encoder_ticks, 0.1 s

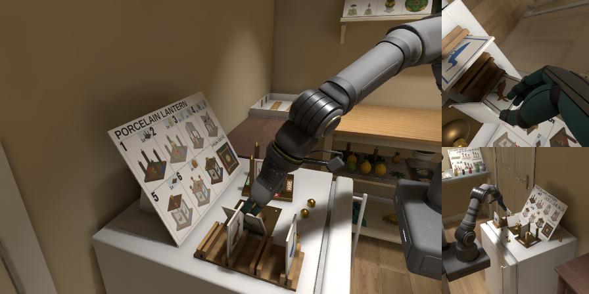R joints -17 27 31 92 -42 45 -16, 474 279 134, 34 -52 -78, 35 84 -41, 18, tips 13 24 105, 18 55 106, 3 55 106. Torso joints 541. Base. Camera 344 728 459, 39 -83 -40, -91 -41 -3
1852,2357,2398,3094,1571,2563,1863,18,13,24,105,18,55,106,3,55,106,541,0,0,2048

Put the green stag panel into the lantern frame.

1883,2323,2416,3174,1553,2498,1767,18,13,24,105,18,54,106,3,55,106,541,0,0,2048
